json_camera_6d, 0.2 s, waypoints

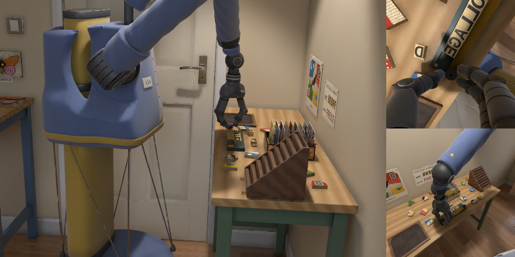R 158 -26 2040, -4 96 28, -92 7 -38, 25, tips 0 -24 177, 15 23 178, -15 23 178. Base. Camera 1414, 3 -96 -28
{"arm": {"position": [0.158, -0.026, 2.040], "rotation": [0.387, 0.275, -0.880, -0.921, 0.073, -0.382], "gripper": 0.025, "thumb": [0.000, -0.024, 0.177], "index": [0.015, 0.023, 0.178], "middle": [-0.015, 0.023, 0.178]}, "base": [0.000, 0.000, 0.000]}

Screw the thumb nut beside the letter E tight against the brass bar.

{"arm": {"position": [0.157, -0.027, 2.040], "rotation": [0.728, 0.221, -0.649, -0.685, 0.177, -0.707], "gripper": 0.025, "thumb": [0.000, -0.024, 0.177], "index": [0.015, 0.023, 0.178], "middle": [-0.015, 0.023, 0.178]}, "base": [0.000, 0.000, 0.000]}
